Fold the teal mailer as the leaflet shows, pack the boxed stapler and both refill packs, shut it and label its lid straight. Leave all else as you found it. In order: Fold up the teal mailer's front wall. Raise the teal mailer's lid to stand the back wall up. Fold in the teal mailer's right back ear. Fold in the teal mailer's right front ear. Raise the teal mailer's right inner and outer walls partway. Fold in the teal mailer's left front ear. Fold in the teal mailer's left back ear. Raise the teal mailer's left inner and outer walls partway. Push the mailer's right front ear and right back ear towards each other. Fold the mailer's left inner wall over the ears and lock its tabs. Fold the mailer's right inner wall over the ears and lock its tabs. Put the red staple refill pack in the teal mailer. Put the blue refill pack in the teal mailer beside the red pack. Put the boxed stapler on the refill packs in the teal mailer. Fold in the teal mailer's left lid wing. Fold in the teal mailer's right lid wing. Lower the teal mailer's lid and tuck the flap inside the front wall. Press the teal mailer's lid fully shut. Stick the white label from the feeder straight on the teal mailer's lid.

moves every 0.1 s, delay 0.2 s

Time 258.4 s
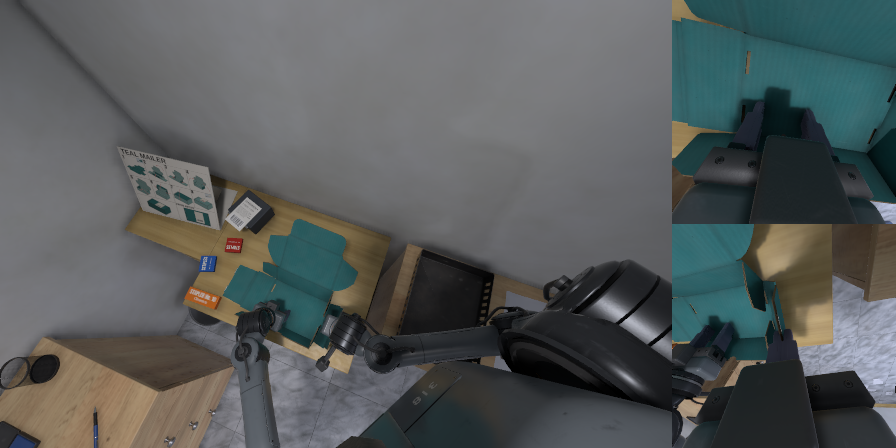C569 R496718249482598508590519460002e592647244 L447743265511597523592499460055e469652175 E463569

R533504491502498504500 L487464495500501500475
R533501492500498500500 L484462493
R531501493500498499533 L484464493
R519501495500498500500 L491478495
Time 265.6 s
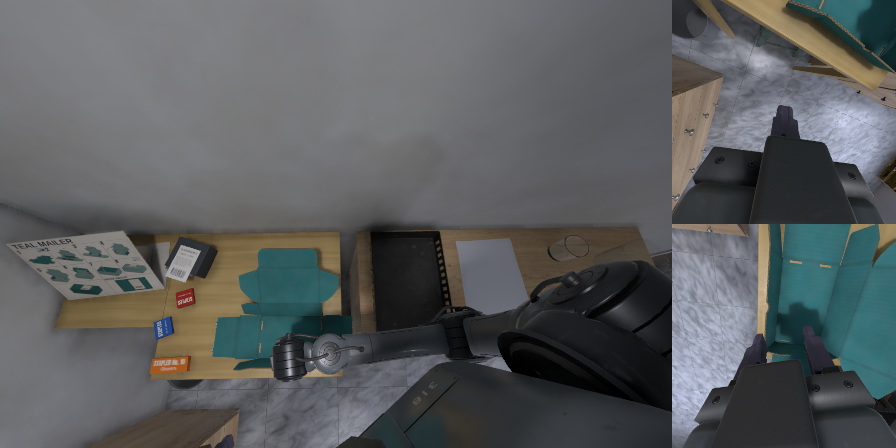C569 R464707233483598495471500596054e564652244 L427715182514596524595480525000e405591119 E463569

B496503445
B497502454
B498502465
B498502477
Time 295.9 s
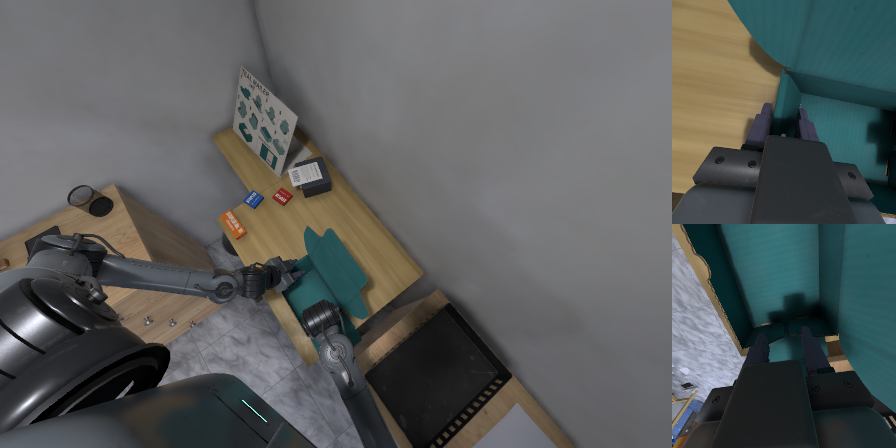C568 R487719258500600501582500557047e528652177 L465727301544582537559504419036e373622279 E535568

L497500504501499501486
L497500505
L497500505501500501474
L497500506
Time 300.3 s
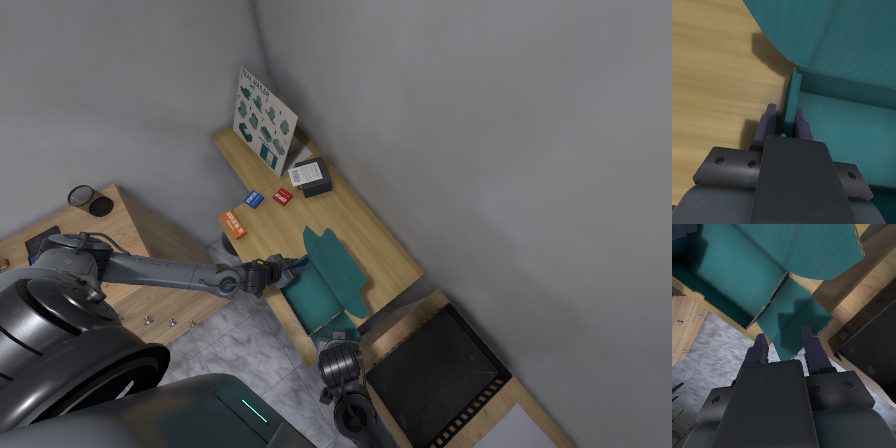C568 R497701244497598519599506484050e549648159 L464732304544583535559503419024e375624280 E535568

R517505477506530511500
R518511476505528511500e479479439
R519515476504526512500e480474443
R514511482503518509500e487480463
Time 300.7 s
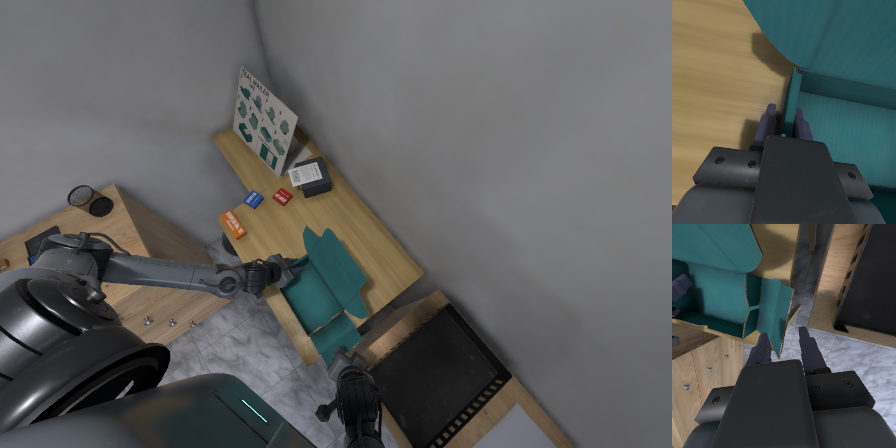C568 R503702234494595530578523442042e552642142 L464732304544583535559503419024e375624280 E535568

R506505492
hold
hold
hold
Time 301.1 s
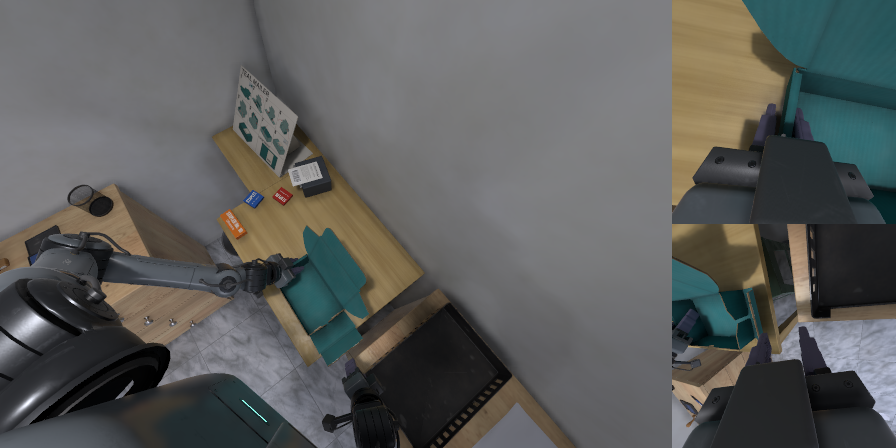C568 R509706227491593536557534425042e546634126 L464732304544583535559503419024e375624280 E535568

hold
hold
R499516506504499503509
R495529514508499506514
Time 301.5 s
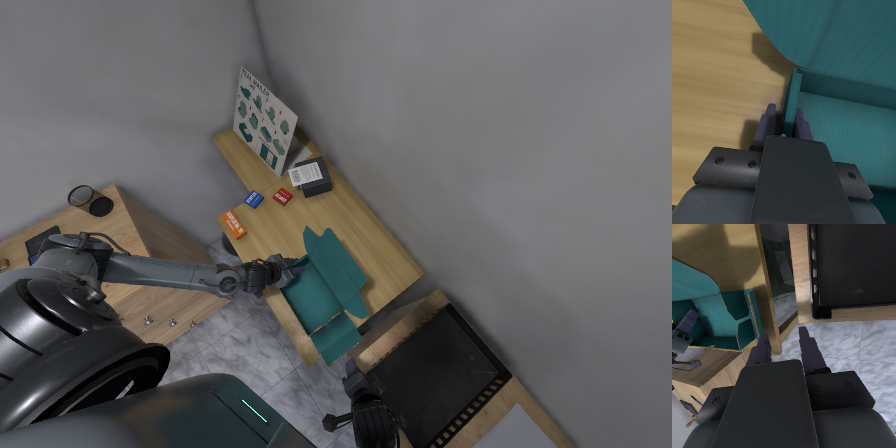C568 R509706227492593536557534425042e546634126 L464732304544583535559503419024e375624280 E535568

R486521523507499506500
R479505533506499504519
R476497537505499503500
R476496536504499503513
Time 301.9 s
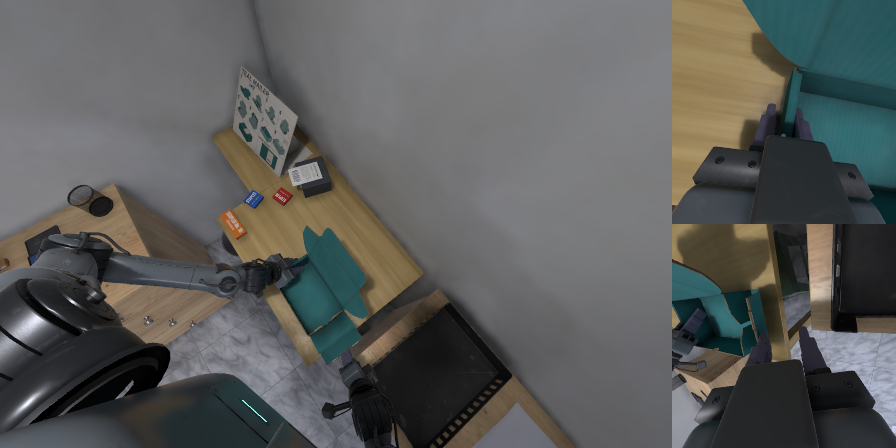C568 R505715235485588544556545430043e542637128 L464732304544583535559503419024e375624280 E535568

R477500534503499503500e485515527
R479504532503500502500e487513527
R481506528502500501500
R483508523500500500494
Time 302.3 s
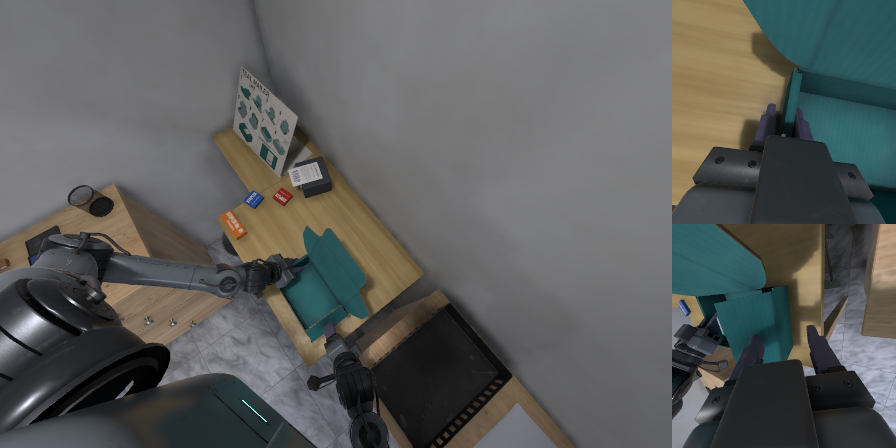C568 R494714251480585549554551434063e535644139 L464732304544583535559503419024e375624280 E535568

R485508518498500498500
R487508513496501494488
R492510508492503486500e504510542
R499513503488505479500e511511561
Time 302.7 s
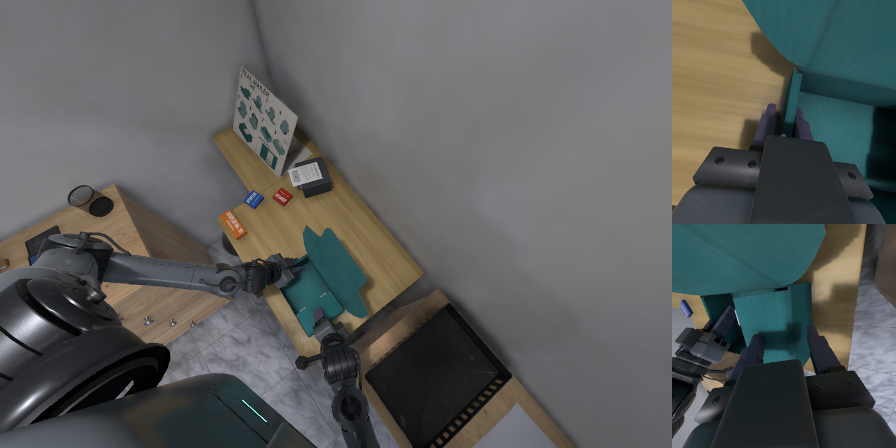C568 R487717260482586549555550433063e529648150 L463732305544583535559503419024e375624280 E535568

R503513503489506477493e504507569
R507514503492506477500e494501568
R508511505497505482500e495497553
Re506496530
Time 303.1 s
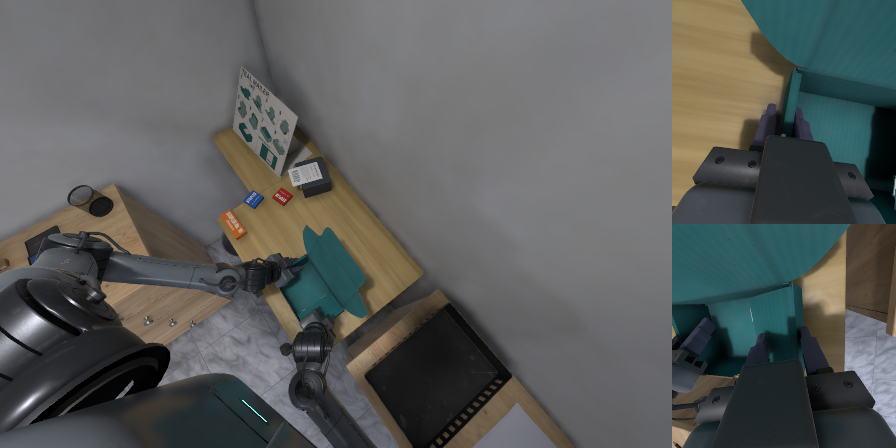C568 R486721262513593534561520423045e531652174 L463732305544583535558503419024e375623281 E535568

R503503501500501498500e516497515
R502502499e522496514
Re520496510
R503503499500501497492e511496515
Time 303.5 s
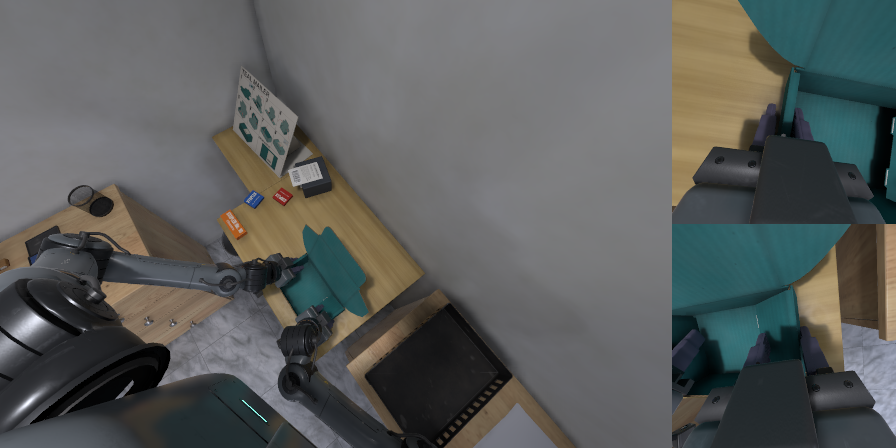C568 R488723263525591532560511421045e532651190 L463732305544583535558503419024e375624280 E535568

R507507499499503489500
R510509500499505484500
R511509499500506484500
R510507500500504487500
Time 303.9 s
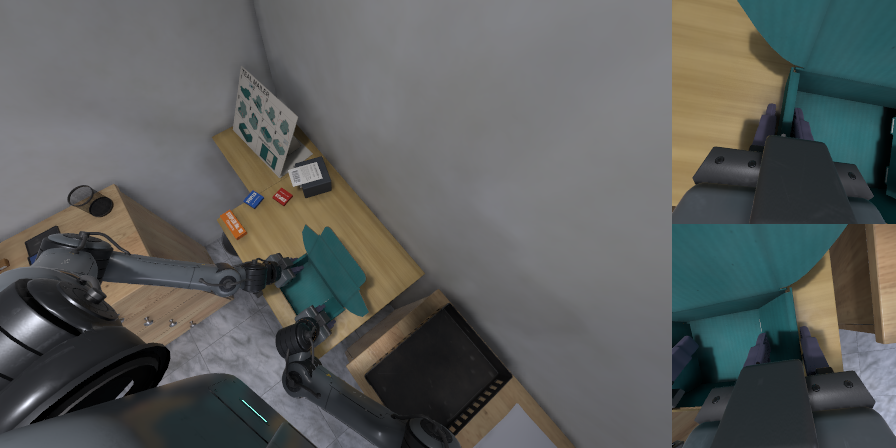C568 R489725263533589531559506419045e536648199 L463732305544583535558503419024e375623280 E535568

hold
R503501498499501498500
hold
hold
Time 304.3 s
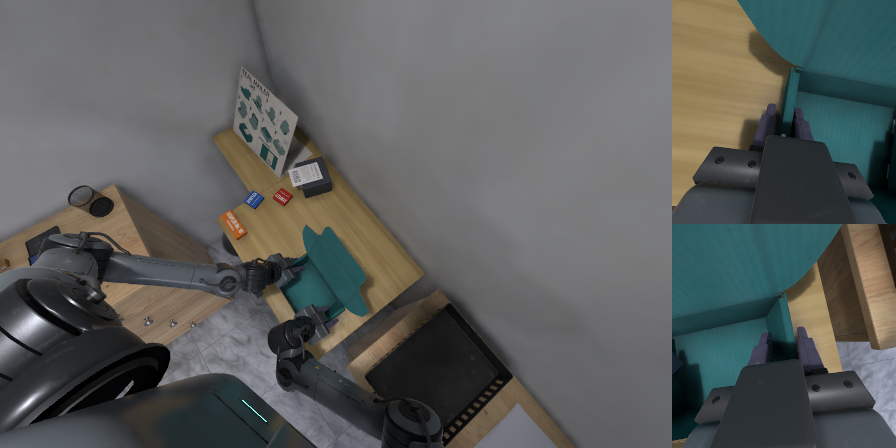C568 R492727263550582529555496416037e529646207 L463732305544583535559503419024e375624280 E535568

R503500497500500500492
R504500495499501500484
R504501494
R504501495499501499473
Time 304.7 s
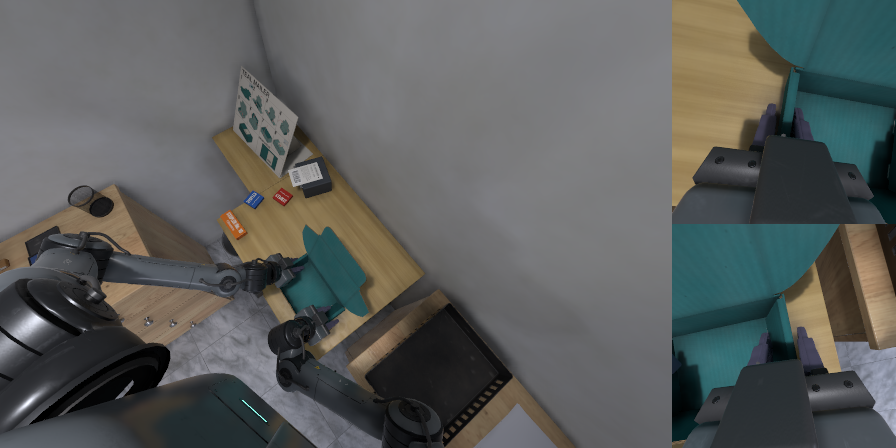C568 R493727263550582528554496416037e529646207 L463732305544583535559503419024e375624280 E535568

R505501494
R500501500499500500500 L503501500500500499500
hold
hold
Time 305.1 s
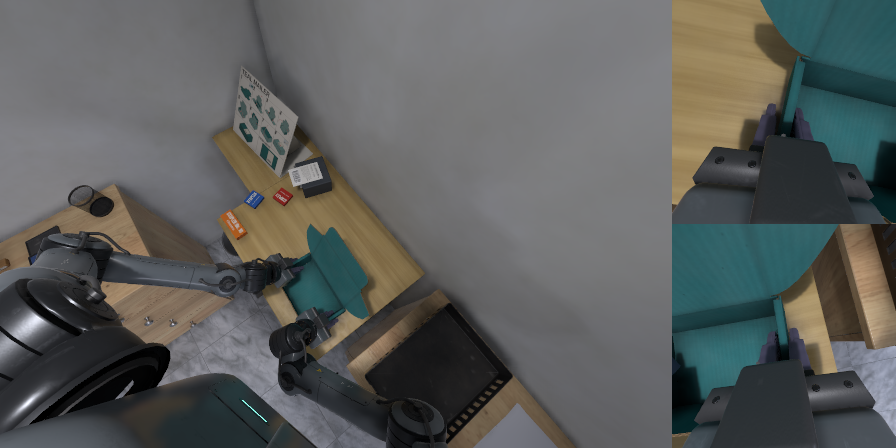C568 R493727261550582529553498416016e531646207 L463732305544583535558503419024e375623280 E535568

hold
R500501501498500499494
L501499500
L501496500501502499500
R500501501498501499500 L502493501501503499500
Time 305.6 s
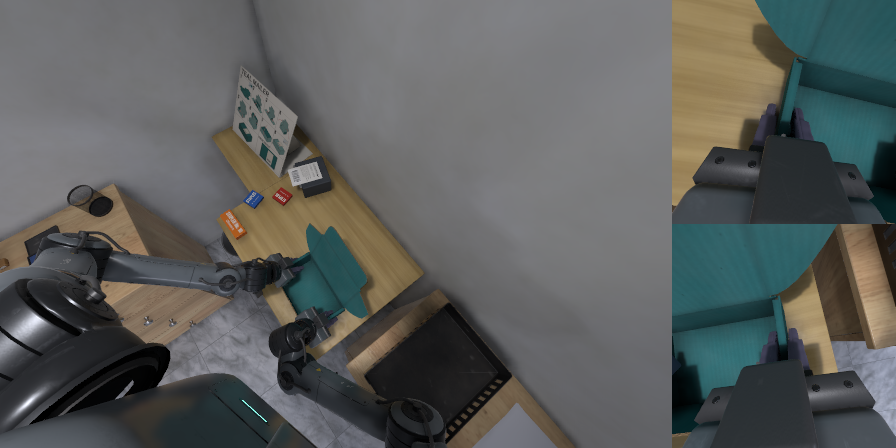C568 R493727262550582529553497415015e530646207 L464732305544583534558503419024e375623281 E535568

R502502499496503498500 L502492501501503499500
R503502498495504498500 L502493500501502499500
R503502498496503498490
hold
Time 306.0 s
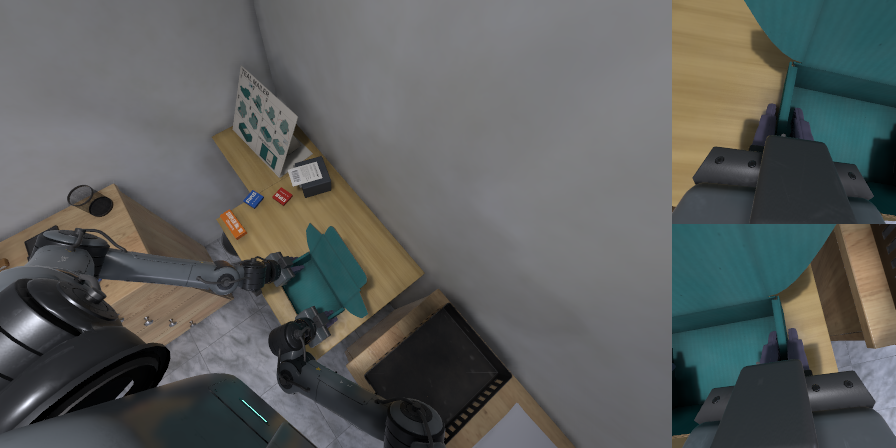C568 R493727262550582528553497415014e529646207 L464730305546582534556503417024e374622282 E535568

L500500500
L500500500500500500476
hold
hold
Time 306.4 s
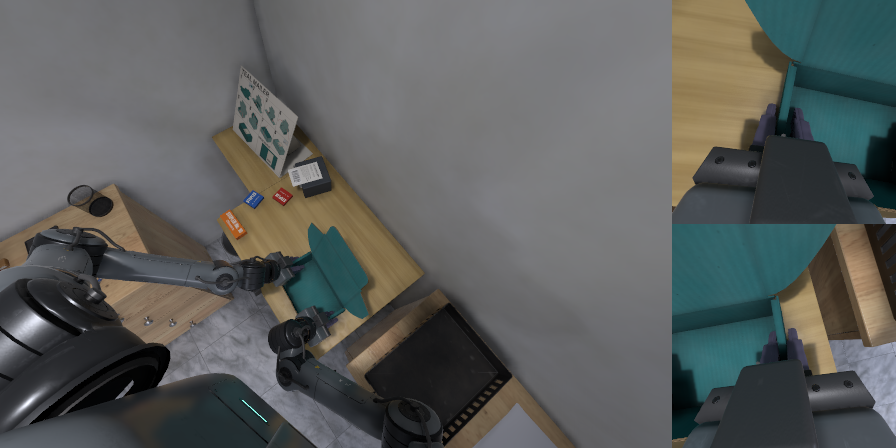C568 R493727261552582525551494414014e529646207 L464728305547582534555503416024e373621282 E535568

hold
hold
hold
hold
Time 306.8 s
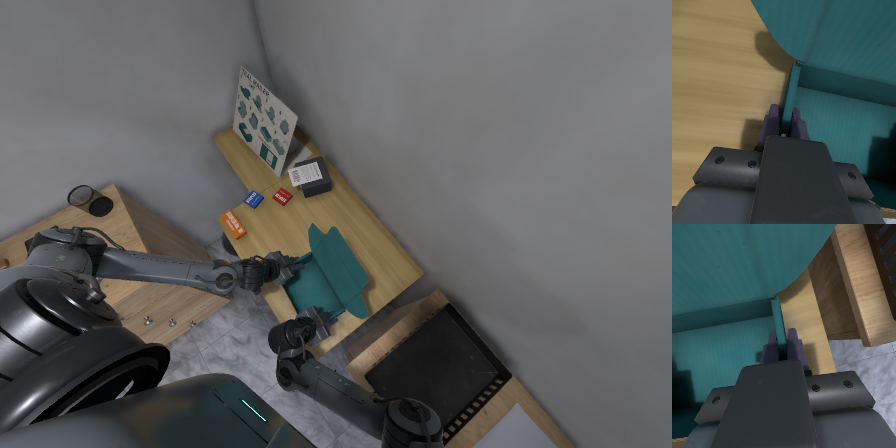C568 R494727261552582525551494414014e529646207 L464728305547582534554503416015e373621282 E535568

hold
hold
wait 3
R503507502500500500500
R504511503501499501500
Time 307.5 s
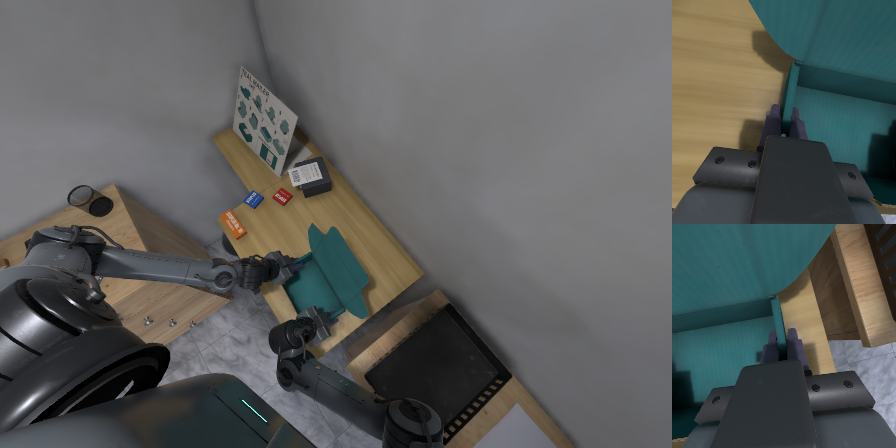C568 R494727261552582525551494414014e529646207 L464728305548582532553502415013e373620282 E535568

R505515503
R505517502
R505516502
R505516501
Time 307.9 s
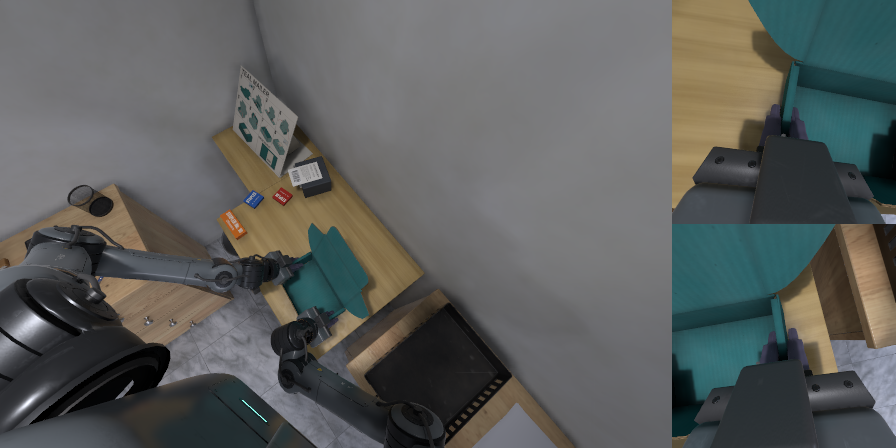C568 R494729262549583527552497415015e529647205 L464728305548582532553502415013e373620283 E535568

R504516501
R504516501
hold
R505513501
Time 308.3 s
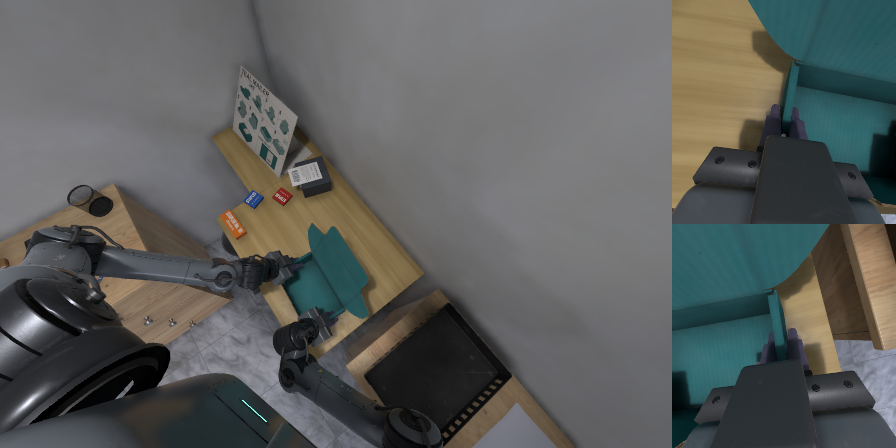C568 R494732262548583528552498415014e528648203 L464728305548582532553502415013e373620283 E535568

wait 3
R505510502499501495508 L501500499501498500511
R505508502499501495511
R505506502
R505504502
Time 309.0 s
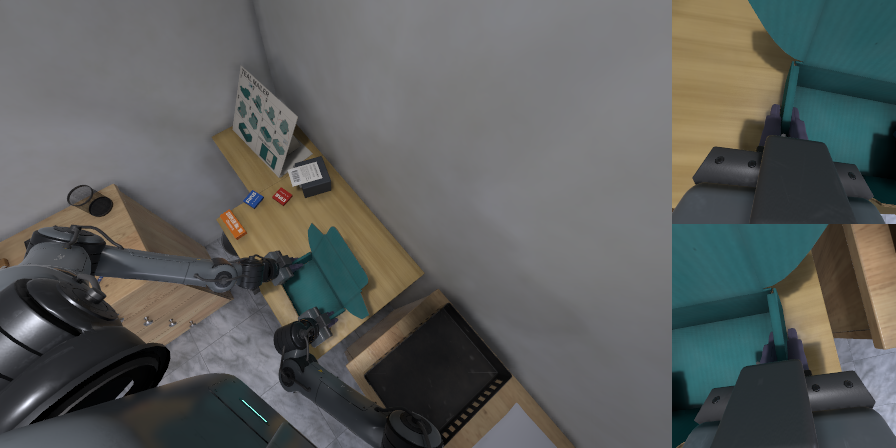C568 R494732261547584527552498415013e528648202 L464728305548582532553502415013e373620283 E535568

hold
L500497501500499501503
L497482499495501504500
R504501503 L493466498490504507510
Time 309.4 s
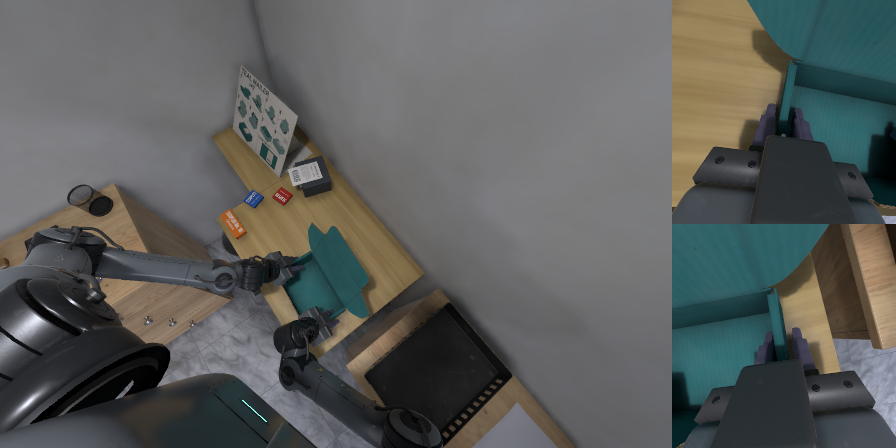C568 R494732261548584526552497415024e528648202 L464728305548581533554502416024e373621282 E535568

R500489501501500499500 L486460500489507511500
R495475498501499503504 L480463502492511515520
R489466493500498508500 L475470512496517519500
R486463491498497511508 L474479525499519520514
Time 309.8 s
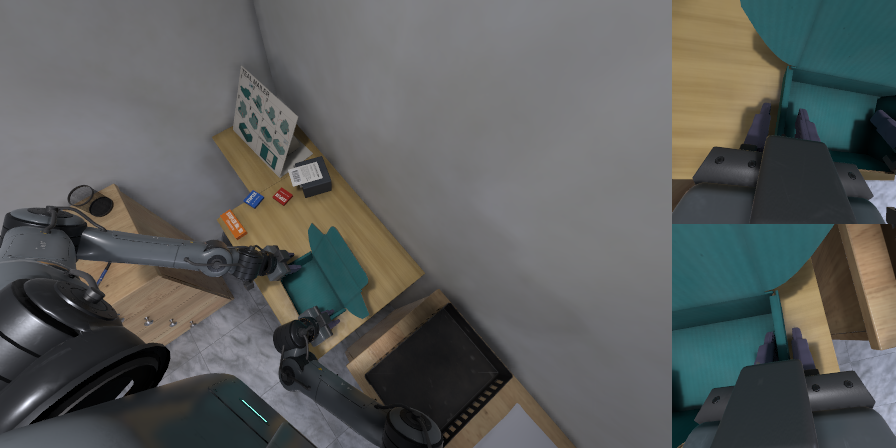C568 R494730262548584526552496415024e529647204 L461716304540589521550498413037e369610289 E535568

R490465486495492511500 L479491538498509515500
R495468479493486511504 L486503545496498510504
R502473474492480509500 L491510546495491506500
R507478471493475508504 L494512547496487504505
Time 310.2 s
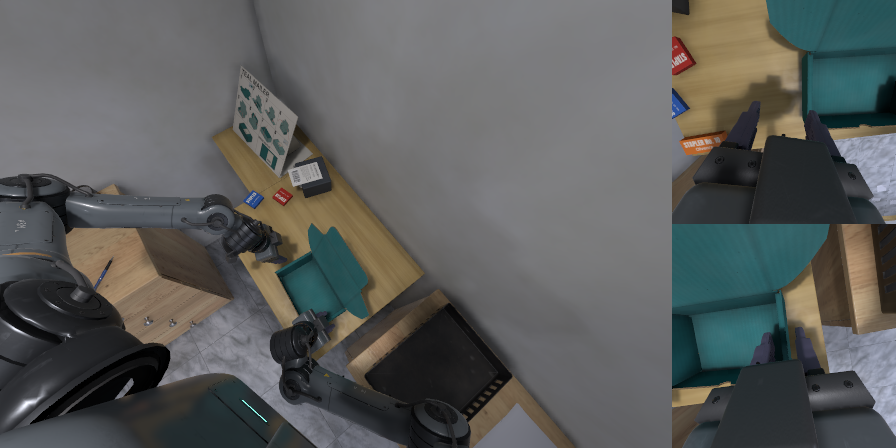C568 R489714257533591526558502419032e542645206 L451707314520597511531505405065e371602298 E535568

R508480470494473507500 L494512548496485503500
R508481471495475506500 L495513547496485503504
R505488483497485504500 L495512547497486503500
L495512547497486503505
